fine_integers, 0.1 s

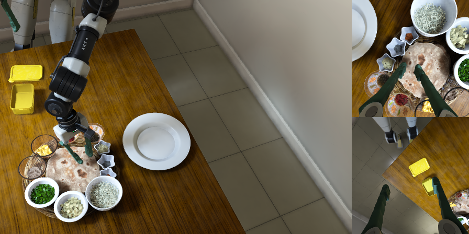R 353 33 247, 0 0 -100, 0 100 0, 124. L 690 452 56, 13 27 -95, 82 -57 -5, 25. Camera 1305 736 1202, -60 -1 -80, -19 97 13
35341,3270,24656,-6,-31385,-18,12400,69011,45196,5584,-26079,-13512,-3605,2465

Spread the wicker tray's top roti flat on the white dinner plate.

35357,3254,24661,0,-31362,-29,12400,67832,45609,3783,-25923,-13375,-3424,3807
